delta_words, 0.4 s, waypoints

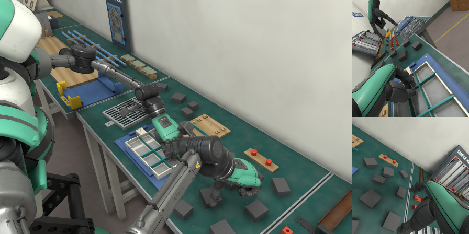R 127 533 430, 0 100 0, 91 0 41, 92, tips 15 -7 124, 24 97 126, 6 101 125, -10 40 66, -21 39 60. L -37 639 680, 9 99 -7, -59 11 80, 0, tips 15 -40 125, 24 -56 126, 7 -55 125, -10 -42 57, -22 -41 52. Base. Camera 670, -1 58 82, 100 2 0

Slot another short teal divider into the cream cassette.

R right 52 down 46 away 29 ccw 5 close 26t500513500i500488500m500488500r499499501l500500500 L right 0 open 7t500504500i500497500m500497500r500500500l501501501 B501500500
